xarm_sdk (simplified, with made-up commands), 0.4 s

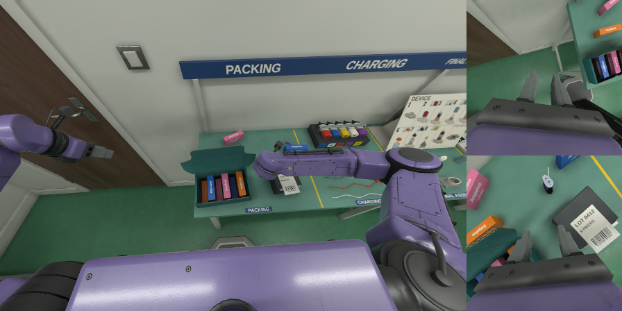R 441 -170 135, 42 -20 -88, -43 -90 -1, 52. L 447 417 303, 39 -18 -91, -42 -91 0, 30. Base. Camera 120 -5 742, 54 -3 -84, -6 -100 0
right.set_servo_cartesian([441.3, -169.5, 135.5, -179.6, -27.8, -25.8])
right.set_gripper_position(471)
left.set_servo_cartesian([446.6, 417.0, 303.5, -179.7, -25.1, -25.1])
left.set_gripper_position(270)
base.move(0.0, 0.0, 0.0)

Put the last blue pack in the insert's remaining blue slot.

right.set_servo_cartesian([492.1, -248.4, 144.1, -179.7, -27.8, -46.5])
left.set_servo_cartesian([446.8, 417.5, 303.2, -179.7, -25.1, -25.1])
base.move(-0.1, 0.0, 0.0)
